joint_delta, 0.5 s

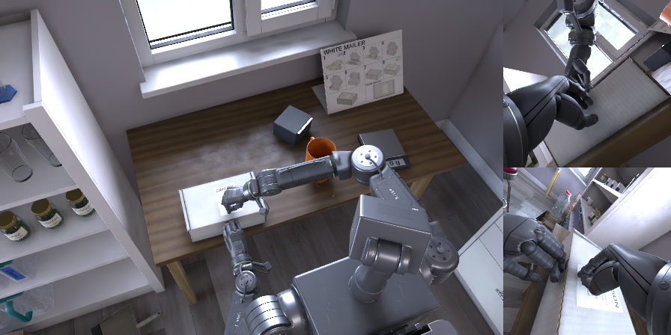R joints 89 6 -105 83 76 -27 19, 511 178 97, 8 19 -98, 37 91 21, 0, tips 12 38 100, 20 42 105, 3 39 104, -10 43 102, -23 44 92. L joints -20 30 -20 128 -63 -29 80, 455 180 62, 82 -6 -57, -57 4 -82, 18, tips 13 -24 104, 18 -54 105, 4 -55 105, -10 -54 102, -23 -56 92. Torso joints 640. Base. Camera -131 293 1261, 55 -17 -82, -34 -94 -3

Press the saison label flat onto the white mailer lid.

R579630532643565452478581t498442498i502557494m499557499r500553497l499550490 L347605679586535539593549t500526500i500474500m500474500r500474500l500477498 B500500500
